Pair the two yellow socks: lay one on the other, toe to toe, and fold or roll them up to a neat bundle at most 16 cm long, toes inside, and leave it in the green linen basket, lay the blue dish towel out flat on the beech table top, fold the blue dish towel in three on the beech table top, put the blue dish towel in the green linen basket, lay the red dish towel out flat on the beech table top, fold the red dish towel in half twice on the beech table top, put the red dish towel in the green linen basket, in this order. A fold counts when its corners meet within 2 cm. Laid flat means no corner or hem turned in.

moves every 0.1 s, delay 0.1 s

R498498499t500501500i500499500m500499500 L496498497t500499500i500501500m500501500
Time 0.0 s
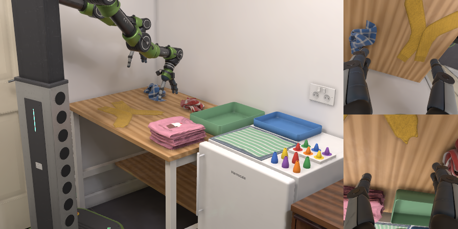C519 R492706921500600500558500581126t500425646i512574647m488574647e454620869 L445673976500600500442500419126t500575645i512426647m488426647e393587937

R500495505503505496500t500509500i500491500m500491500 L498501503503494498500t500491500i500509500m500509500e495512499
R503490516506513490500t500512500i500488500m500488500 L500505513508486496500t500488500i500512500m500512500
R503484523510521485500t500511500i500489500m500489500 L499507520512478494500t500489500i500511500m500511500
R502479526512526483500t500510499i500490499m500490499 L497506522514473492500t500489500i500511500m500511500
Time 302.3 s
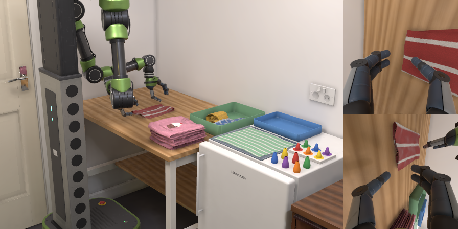C519 R442727909558556560540417539043t500469645i512530647m488530647e438677799 L484725962556581519441554440046t500532646i512470647m488469647e384680927

hold
R499503499
hold
hold
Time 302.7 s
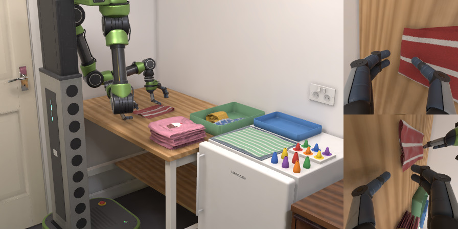C519 R442729909558556560540417539043t500469645i512530647m488530647e438681799 L483727962556581519441554440046t500532646i512470647m488469647e384683927

hold
L500499500507513504500t500503500i500496500m500497500
R499500500 L500497500515525508500
L500496500521534512500
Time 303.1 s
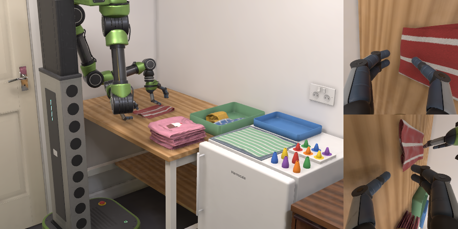C519 R442730909558556560540417539043t500469645i512530647m488530647e438681799 L484727962555582518433556450050t500534646i512467647m488467647e386683928

L499495500524537513500
L500495501524539514500
L499495501524539514500
L500496501524539514500
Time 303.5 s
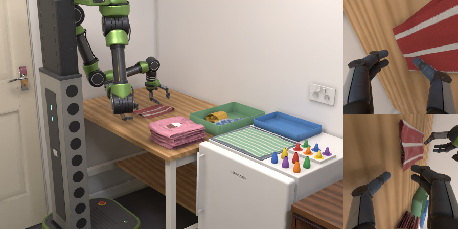C519 R442730909558556560540417539043t500469645i512530647m488530647e438681799 L484726962550585517414551498052t500535646i512466647m488466647e389682927

L500496501524539514500
L500497501520541515500
L500497501515542516500
L501498502512543518500
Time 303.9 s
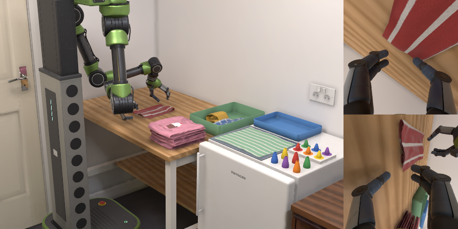C519 R442730909558556560540417539043t500469645i512530647m488530647e438681799 L484725963544589515418532547052t500535646i512466647m488466647e391682925

L501498503510543518500
L501499503510543519500
L501500502510543519500
L502500502510543519500
